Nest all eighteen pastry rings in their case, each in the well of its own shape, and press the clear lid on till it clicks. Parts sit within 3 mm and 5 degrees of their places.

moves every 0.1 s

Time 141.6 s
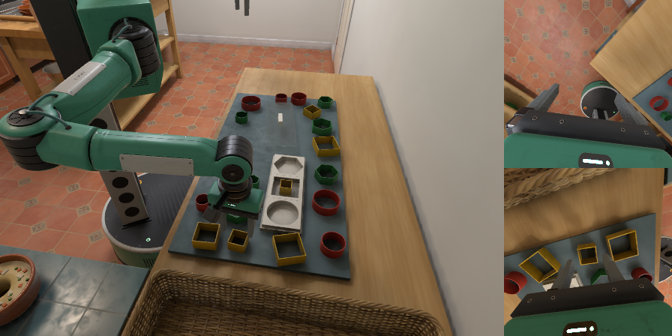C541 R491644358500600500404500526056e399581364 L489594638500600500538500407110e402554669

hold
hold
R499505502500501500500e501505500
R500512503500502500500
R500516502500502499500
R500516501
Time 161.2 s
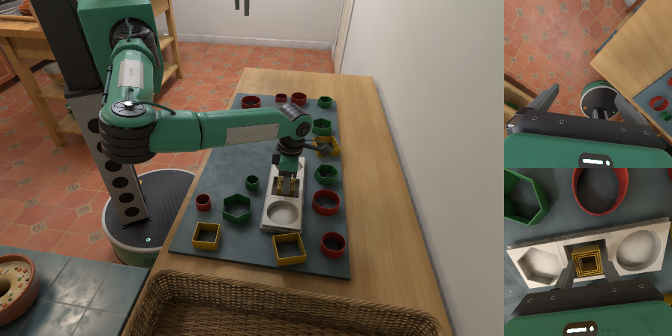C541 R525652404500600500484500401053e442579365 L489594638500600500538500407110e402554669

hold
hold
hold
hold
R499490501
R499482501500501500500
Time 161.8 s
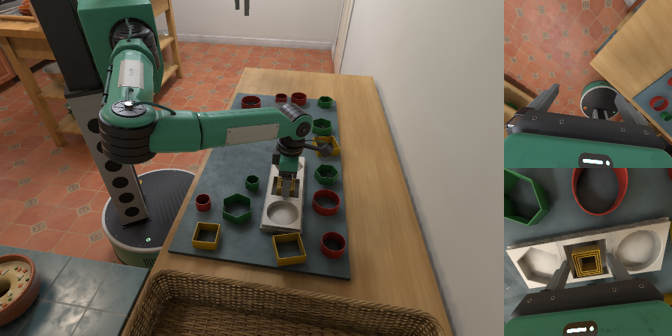C541 R525651404500600500484500401072e442579365 L489594638500600500538500407110e402554669

R496479499500503500500
R492479496500506500500
R487481491500510500500e484504497
R483485487500513500500e479506496
R480491485500515500500
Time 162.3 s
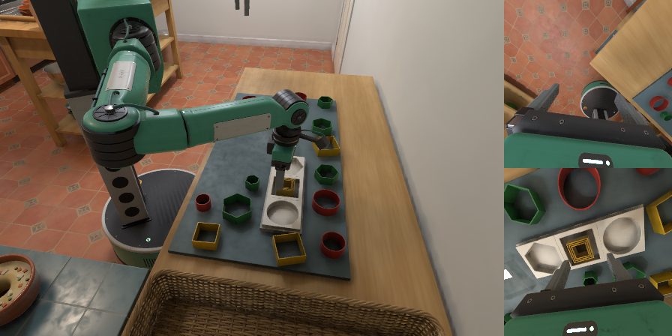C541 R520641400500600501470500405072e435580363 L489594638500600500538500407110e402554669

R478496484500517500500
R477499484500518500500
R477500483500518500500
R477499483500518500500e474504499
R477498484500517500500e475505500
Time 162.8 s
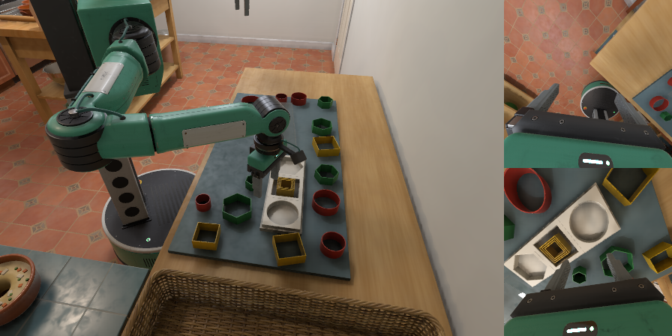C541 R508641391500600501440500420072e420581362 L489594638500600500538500407110e402554669

R477499483499517500500e476504501
R477499483499517500500
R477499484500518500500
R477499484500518500500
R478499483500518500500
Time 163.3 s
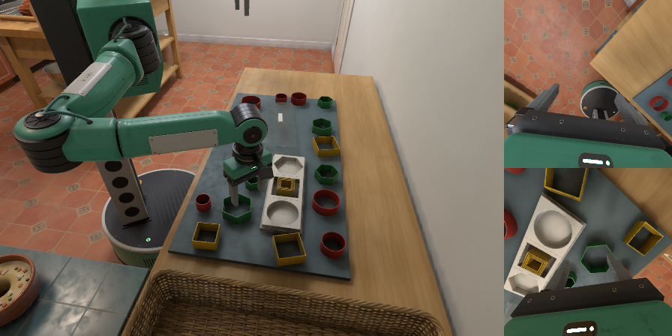C541 R496641382500600500417500444072e405582363 L489594638500600500538500407110e402553669

R478499483500517500500e478504504
R477499483500517500500
R477499483500517500500
R477499483500518500500
R478499484499518500500e478503506
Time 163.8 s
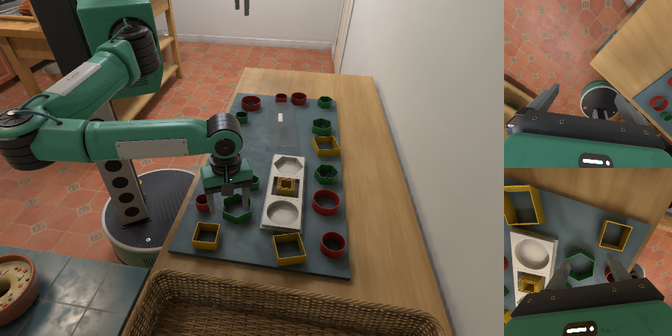C541 R485641372500600501403500475072e392582366 L489594638500600500538500407110e402553669

R478499484499518500500e478505507
R478500484500517500500
R479504485500515500500
R482507487500513500500
R487506491500509500500
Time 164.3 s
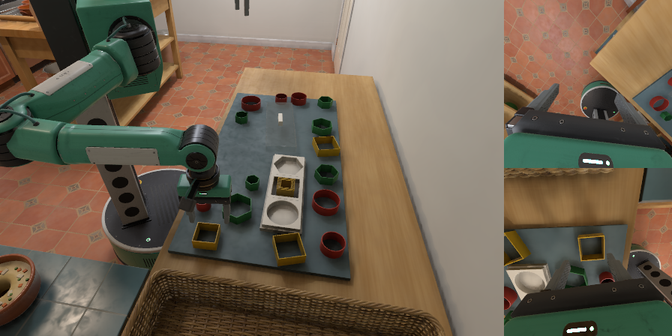C541 R474643364500600500400500505072e381584369 L489594638500600500538500407110e402553669

R492503495500506500500
R496501498
hold
hold
hold
hold
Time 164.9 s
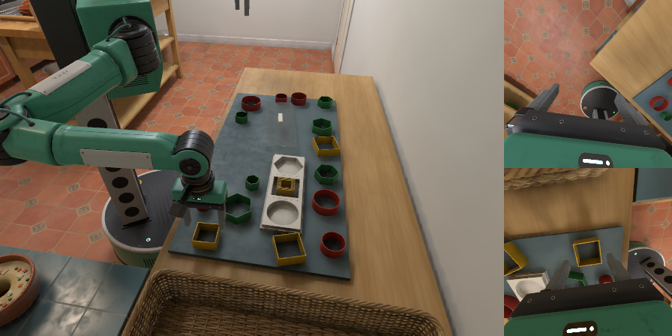C541 R472644362500600500401500510072e379584370 L489594638500600500538500407110e402553669

R499505500500501500500e500505500
R499512499e501507500
R499517499499501500500e503504499
R499517500e503503499
R498514501e502505500
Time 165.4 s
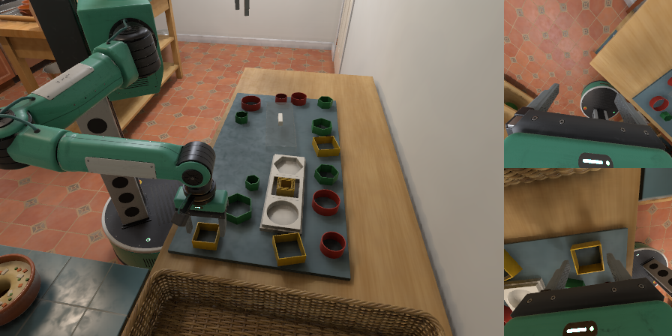C541 R472652362500600500401500512072e380586370 L489594638500600500538500407110e402554669

R499509500
R499505500
hold
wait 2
R499499500500500500480
hold
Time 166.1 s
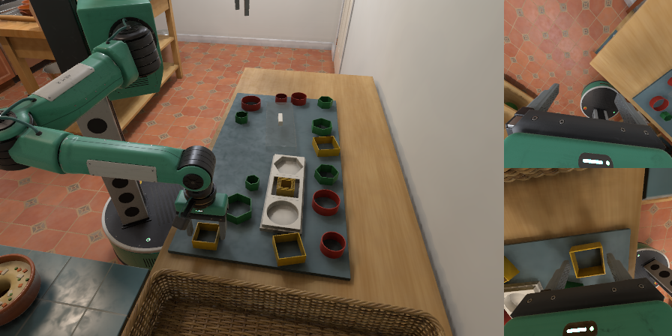C541 R472654362500600500401500512068e380587370 L489594638500600500538500407110e402554669

hold
hold
hold
R499499500500500500493
R499499500500500500504
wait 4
R499492501
R499484501
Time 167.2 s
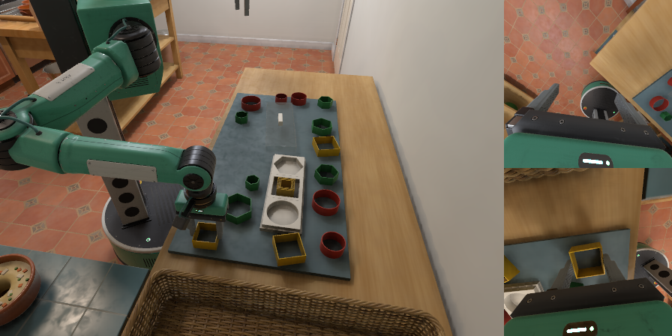C541 R472653362500600500401500512057e380586370 L489594638500600500538500407110e402554669

R499476501e499496500
R500473501e498497500
R505475505
R512479510
R521486517500501500500
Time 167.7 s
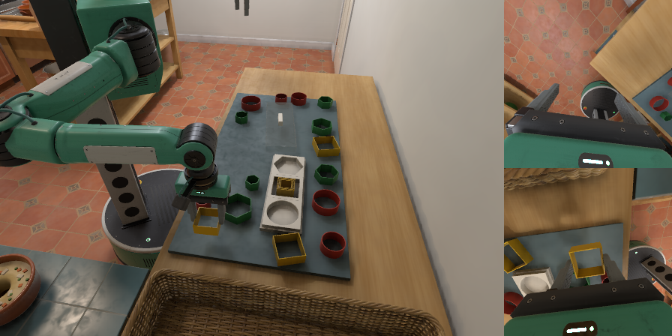C541 R475640364500600499401500512057e382583369 L489594638500600500538500407110e402554669

R529492523e528502490
R534496528e536503489
R537499530500501499500e540501490
R537500530e543499491 Le500501500
R538499531501501499500e544496492
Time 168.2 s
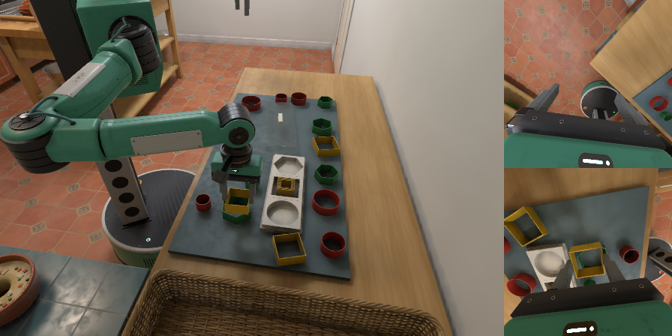C541 R494638379500600499401500514057e402583363 L489594638500600500538500407110e402553669

R537499531e548498495
R538498531500501500500e548499497
R537498531
R536500530500501499500
R533504527
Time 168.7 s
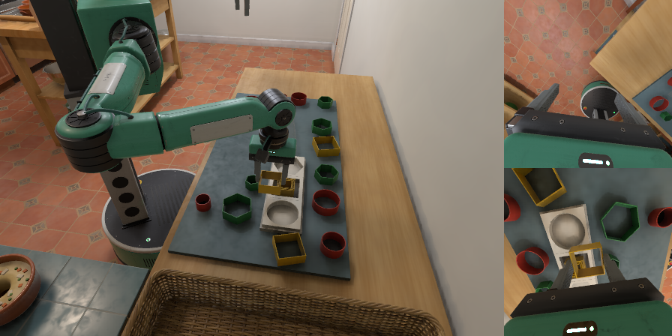C541 R515638396500600500401500516057e428581362 L489594638500600500538500407110e402554669

R528508524
R519508517
R511506510500501499500
R505503505
R502500502
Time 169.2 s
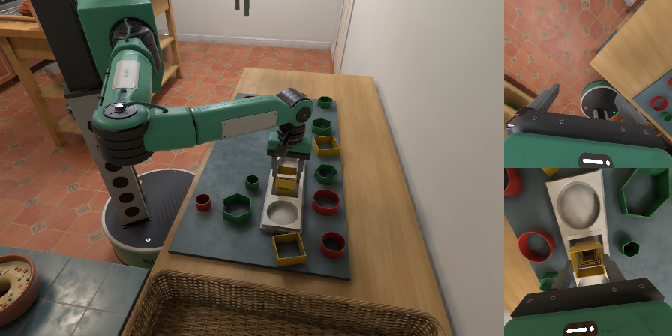C541 R525643404500600500401500517057e440579364 L489594638500600500538500407110e402554669

R500499501
hold
hold
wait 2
R499500500500500501500
R498502500
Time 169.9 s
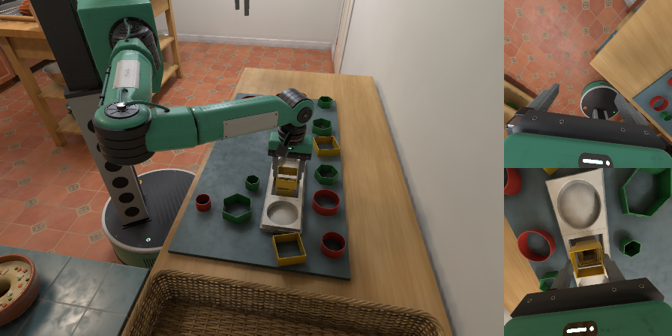C541 R525643404500600500401500517057e441579364 L489594638500600500538500407110e402554669

R498504500500499501500
R499504500
R499504500
R499505500
R499505500
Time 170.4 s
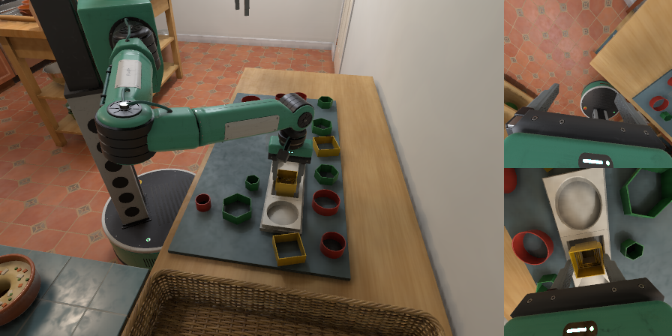C541 R525646404499600500401499516057e441579365 L489594638500600500538500407110e402554669

R499504500
R498504500e501504501
R498504501
R499504501
R499505500
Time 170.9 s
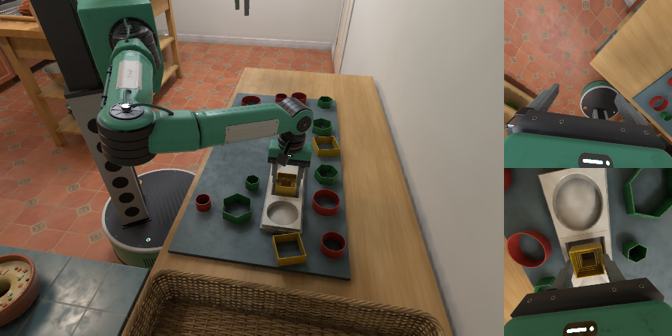C541 R525649404499600500401499516057e442580365 L489594638500600500538500407110e402554669

R499505500
R499504501
R499504501
R499504500
R499503500
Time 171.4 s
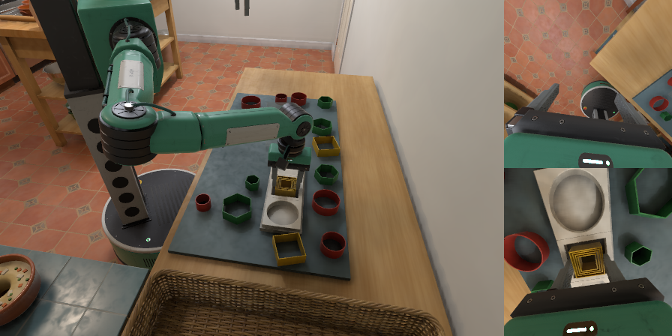C541 R525652404499600500401499516057e442579365 L489594638500600500538500407110e402554669

R499501500
hold
hold
R499500500500500500523
hold
R499499501
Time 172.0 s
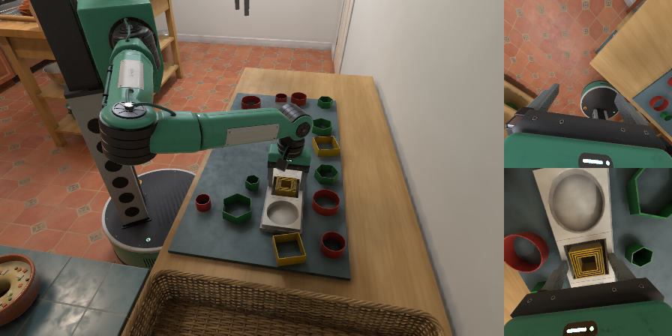C541 R525653404499600500401499516080e442579365 L489594638500600500538500407110e402554669

hold
hold
hold
R499491500
R499483498
R499480492500499499500
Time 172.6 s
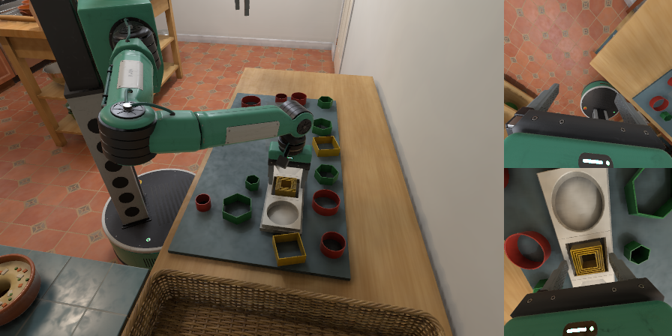C541 R525649403499600500401499516080e442579365 L489594638500600500538500407110e402554669

R498480483500497500500
R497481470500494500500
R497484458500492500500e483505497
R496491450500491500500
R496496445500490500500
